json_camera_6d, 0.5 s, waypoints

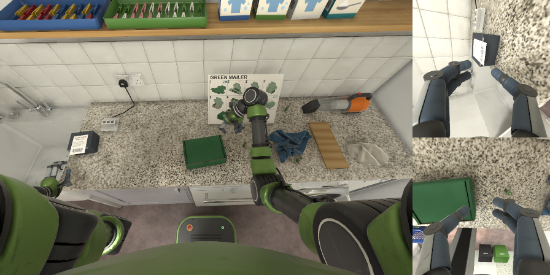R 122 -34 849, 0 49 87, 98 -16 9, 41, tips 0 -30 146, 12 28 147, -12 28 146. L -665 144 795, -16 -57 80, 7 80 59, 35, tips 0 27 146, 12 -25 146, -12 -26 147. Base. Head 0 60. Camera 895, 0 -50 -87
{"right": {"position": [0.122, -0.034, 0.849], "rotation": [-0.186, -0.859, 0.478, 0.983, -0.163, 0.090], "gripper": 0.041, "thumb": [0.000, -0.030, 0.146], "index": [0.012, 0.028, 0.147], "middle": [-0.012, 0.028, 0.146]}, "left": {"position": [-0.665, 0.144, 0.795], "rotation": [0.985, -0.151, 0.087, 0.071, 0.805, 0.589], "gripper": 0.035, "thumb": [0.000, 0.027, 0.146], "index": [0.012, -0.025, 0.146], "middle": [-0.012, -0.026, 0.147]}, "base": [0.000, 0.000, 0.000], "head": [-0.001, 1.046]}

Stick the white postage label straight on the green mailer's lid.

{"right": {"position": [0.122, -0.034, 0.850], "rotation": [-0.186, -0.858, 0.478, 0.983, -0.163, 0.091], "gripper": 0.040, "thumb": [0.000, -0.029, 0.145], "index": [0.012, 0.028, 0.147], "middle": [-0.012, 0.028, 0.147]}, "left": {"position": [-0.673, 0.128, 0.846], "rotation": [0.986, -0.145, 0.086, 0.045, 0.717, 0.696], "gripper": 0.030, "thumb": [0.000, 0.022, 0.145], "index": [0.012, -0.023, 0.147], "middle": [-0.012, -0.021, 0.146]}, "base": [0.000, 0.000, 0.000], "head": [-0.002, 1.046]}
